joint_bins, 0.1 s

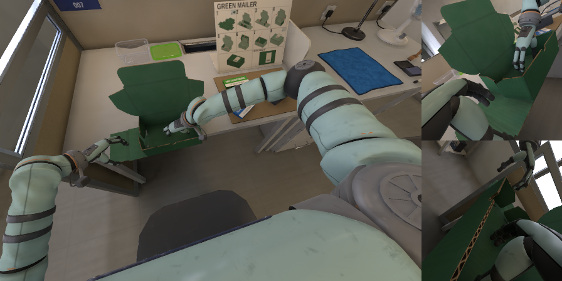R joints 83 41 -95 100 62 -32 19, 472 5 14, 21 -2 -98, 16 99 2, 69, tips 11 -2 105, 17 81 105, 3 77 105. L joints 4 34 2 122 82 -77 16, 418 220 54, 3 -36 -93, -86 46 -21, 60, tips 13 -3 105, 18 -76 105, 4 -76 105. Torso joints 202. Base. Head -16 53. Camera 148 -20 552, 42 -17 -89, -28 -96 5

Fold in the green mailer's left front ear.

128 128 128 128 128 128 128 156 128 123 128 128 130 128 128 130 128 128 128 128 128 128 128 128 191 128 128 128 128 128 128 128 128 128 128 128 128 128 128 128
